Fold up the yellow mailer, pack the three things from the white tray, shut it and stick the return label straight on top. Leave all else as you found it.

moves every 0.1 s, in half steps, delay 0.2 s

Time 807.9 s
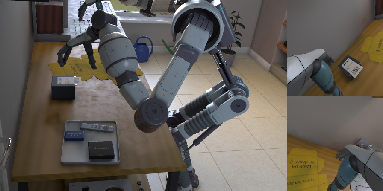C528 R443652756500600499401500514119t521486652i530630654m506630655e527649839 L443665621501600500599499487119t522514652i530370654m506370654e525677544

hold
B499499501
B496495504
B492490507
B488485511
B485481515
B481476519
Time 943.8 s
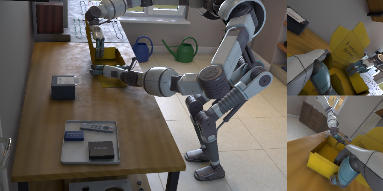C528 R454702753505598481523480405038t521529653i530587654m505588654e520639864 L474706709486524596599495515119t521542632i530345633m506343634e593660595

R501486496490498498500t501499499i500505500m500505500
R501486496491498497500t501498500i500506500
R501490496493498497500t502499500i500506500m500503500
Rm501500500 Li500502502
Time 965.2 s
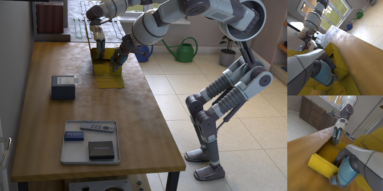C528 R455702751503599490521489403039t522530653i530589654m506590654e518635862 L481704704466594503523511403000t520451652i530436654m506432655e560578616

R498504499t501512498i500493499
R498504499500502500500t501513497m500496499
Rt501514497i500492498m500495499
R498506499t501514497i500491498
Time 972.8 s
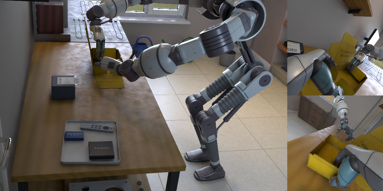C528 R455702751502599490520490403043t521526653i530590654m505590654e519635862 L477692684503545589600507493081t521493653i530392654m506392654e586614589

L488514493525478477500t500505500i499496500m500495500
Rm500500501 L489516496525478477500t500502500i500499500m500499500
L491516497525480477500t500505500i500496500m500496500
Ri500500501 L491514497525480477500t500502500i500498500m500499500
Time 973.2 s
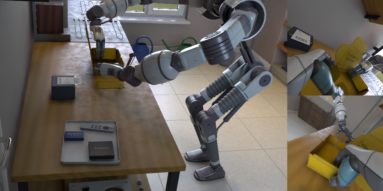C528 R455702751502599490520489403042t521526653i530589654m506589654e519635862 L474695683495528596599490508088t521496653i530388655m506388654e588621588

L489512496525478477500t500505500i500495500m500495500
L486514520520482482500t500501500i500498500m500498500
L476518564t500504500i500496500m500495500
Rm499500500 L475516578503498499500t500506500i500494500m500494500
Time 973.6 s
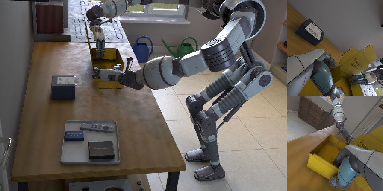C528 R455702751502599490520489403043t521526653i530590655m506590655e518635862 L471697683484512598594472519096t521501653i530384655m506384654e590629587

L484510548t501510500i500491500m500490500
Ri500500499m499500499 Lt501510499i500490499m500489500
Li500493499
Lt500503499
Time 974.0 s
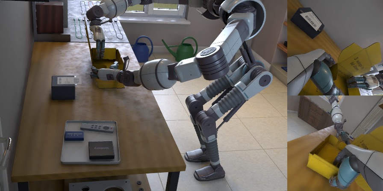C528 R455702751503599490520489403043t521526653i530590655m505590655e518635862 L467699694483510598593470520113t521509653i530376655m505376654e586637591

Rm501500500
hold
hold
Rm500499500
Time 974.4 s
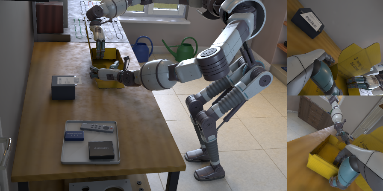C528 R455702751502599490520489403044t521525653i530590654m506590654e519635862 L468699694482510598593470520119t522514652i530370654m505370654e587637590

hold
hold
Ri501499500
Rt501502501
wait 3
Ri499499500
hold
Rt500502499
hold
Rm500499500
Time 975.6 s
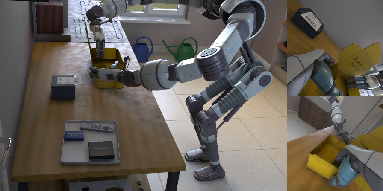C528 R455702751502599490520490403043t522526654i530590654m506590654e518635862 L468699694482510598593470520119t522514652i530370654m505370654e587637590

hold
hold
Rm500499500
hold
hold
hold
Ri500500501
hold
hold
hold
Rt500501499
Ri500499499
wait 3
Rt500502500
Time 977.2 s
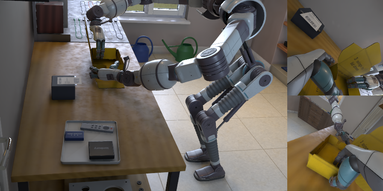C528 R455702751502599490520489403043t521526653i530590655m506590655e519635862 L468699694482510598593470520119t522514652i530370654m505370654e587637590

hold
Rt500502501
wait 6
Rt499502499
hold
hold
hold
hold
hold
Rt500501500
hold
hold
hold
Ri500501500
hold
hold
Ri500499500
Ri500499500
hold
hold
L491500518
L482500536
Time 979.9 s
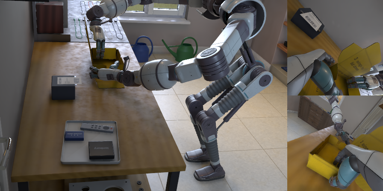C528 R455702751502599490520489403043t521526653i530590655m506590655e519635862 L468699694482510598593470520119t522514652i530370654m505370654e587637590

R499502502t501502500m500500499 L481500551499502502500
Rm500500499 L486500548500502506500
Rm500500499 L499504532497502514500
Rm500500501 L508506514496500522500e521558506
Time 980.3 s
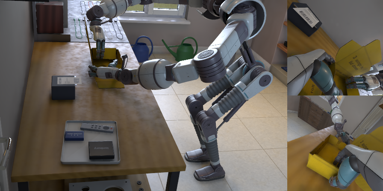C528 R455702751502599490520489403043t521526653i530590655m506590654e519635862 L465699701483511598594471519119t522514652i530370654m505370654e583643594

L506508500498502523500e513538505
Rm500499501 L499510502499504519500e497518507
L494512504498506516500
L494514504496508516500t495500500
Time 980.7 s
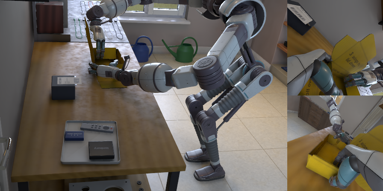C528 R455702751502599490520490403044t521526653i530590655m506591655e519635862 L465700704483510598597484518119t525514652i530370653m505370654e585651595

L497514507498514512500t492500499
Rt500501500 L498510512500520506500t489501499
L498506512500522504500t490500499
Rm500499499 L498506512499522502500t490500499
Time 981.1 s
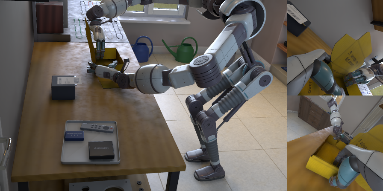C528 R455702751502599490520490403043t522526653i530590655m506591655e519635862 L465702706490510599599492511119t527514652i530370654m505370654e578645598

L498508510499522502500
Rm500498499 L498506510499522502500t490501499
L500508511499522502500
L500508511499522502500t490500499
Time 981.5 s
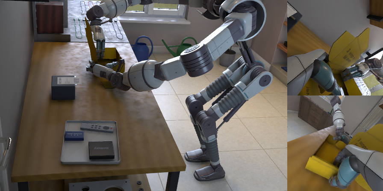C528 R455702751502599490520490403043t521526653i530590655m506591654e519635862 L465701708505510599600493495119t523514652i530370654m505370654e568637603

L501508509t490501499
L501508503500506504500t490501498
Lt490501498
Rm500498500 Lt489500499
